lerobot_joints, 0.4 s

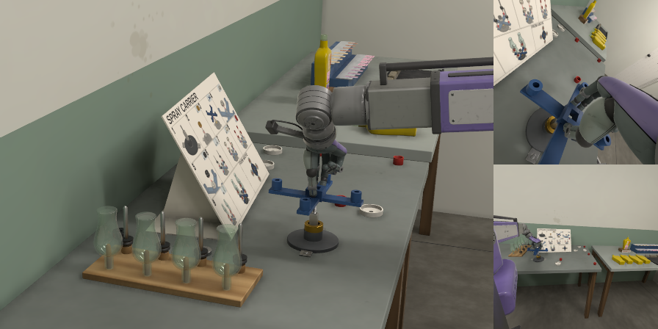R joints 16 83 93 -37 -87 99, 569 -270 126, 0 0 -100, -37 -93 0, 30, tips 15 25 122, 23 70 123, 6 70 123, -7 29 64, -17 31 56. Torso joints 701. Base. Camera 802 1278 720, -5 -94 -33, -100 5 2
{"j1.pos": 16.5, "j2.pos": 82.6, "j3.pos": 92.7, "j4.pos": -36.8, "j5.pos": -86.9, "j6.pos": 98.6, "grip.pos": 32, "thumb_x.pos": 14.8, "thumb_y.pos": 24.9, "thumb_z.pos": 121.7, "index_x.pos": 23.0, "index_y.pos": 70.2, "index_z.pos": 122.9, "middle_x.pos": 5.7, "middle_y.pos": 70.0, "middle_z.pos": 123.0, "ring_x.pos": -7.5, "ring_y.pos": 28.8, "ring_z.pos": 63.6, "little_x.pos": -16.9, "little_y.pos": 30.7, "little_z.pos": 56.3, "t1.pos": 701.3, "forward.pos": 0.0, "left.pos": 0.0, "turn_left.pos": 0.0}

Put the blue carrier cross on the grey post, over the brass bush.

{"j1.pos": 16.4, "j2.pos": 81.2, "j3.pos": 96.3, "j4.pos": -37.3, "j5.pos": -85.9, "j6.pos": 98.9, "grip.pos": 17, "thumb_x.pos": 14.4, "thumb_y.pos": 39.2, "thumb_z.pos": 117.8, "index_x.pos": 23.2, "index_y.pos": 63.0, "index_z.pos": 121.9, "middle_x.pos": 6.0, "middle_y.pos": 61.6, "middle_z.pos": 120.0, "ring_x.pos": -7.9, "ring_y.pos": 28.2, "ring_z.pos": 62.7, "little_x.pos": -16.5, "little_y.pos": 30.5, "little_z.pos": 57.8, "t1.pos": 701.4, "forward.pos": 0.0, "left.pos": 0.0, "turn_left.pos": 0.0}
